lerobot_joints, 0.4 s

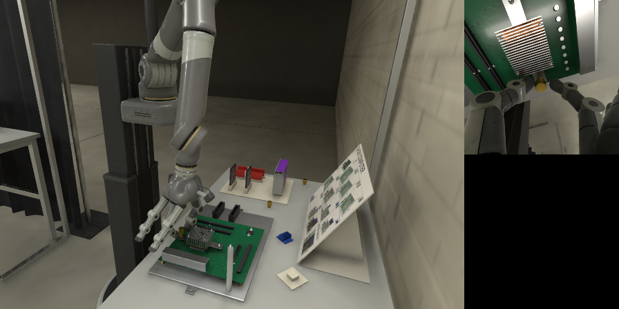R joints 34 48 -14 123 25 13 34, 320 -322 71, -7 -6 -100, -33 -94 8, 26, tips 0 -26 176, 30 124 158, 0 23 178, -30 123 158. Torso joints 956. Base. Camera 674 -950 566, -29 89 -34, 95 32 3
{"j1.pos": 34.2, "j2.pos": 48.0, "j3.pos": -14.3, "j4.pos": 123.4, "j5.pos": 25.1, "j6.pos": 13.3, "j7.pos": 34.4, "grip.pos": 17, "thumb_x.pos": 0.0, "thumb_y.pos": -25.5, "thumb_z.pos": 175.6, "index_x.pos": 30.3, "index_y.pos": 123.8, "index_z.pos": 157.7, "middle_x.pos": 0.0, "middle_y.pos": 23.4, "middle_z.pos": 177.8, "ring_x.pos": -30.3, "ring_y.pos": 122.8, "ring_z.pos": 158.3, "t1.pos": 955.6, "forward.pos": 0.0, "left.pos": 0.0, "turn_left.pos": 0.0}

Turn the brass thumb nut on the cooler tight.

{"j1.pos": 35.9, "j2.pos": 45.3, "j3.pos": -13.8, "j4.pos": 124.3, "j5.pos": 24.2, "j6.pos": 15.3, "j7.pos": 32.7, "grip.pos": 17, "thumb_x.pos": 0.0, "thumb_y.pos": -25.7, "thumb_z.pos": 175.5, "index_x.pos": 30.3, "index_y.pos": 123.9, "index_z.pos": 157.7, "middle_x.pos": 0.0, "middle_y.pos": 23.7, "middle_z.pos": 177.8, "ring_x.pos": -30.3, "ring_y.pos": 123.6, "ring_z.pos": 157.6, "t1.pos": 955.6, "forward.pos": 0.0, "left.pos": 0.0, "turn_left.pos": 0.0}
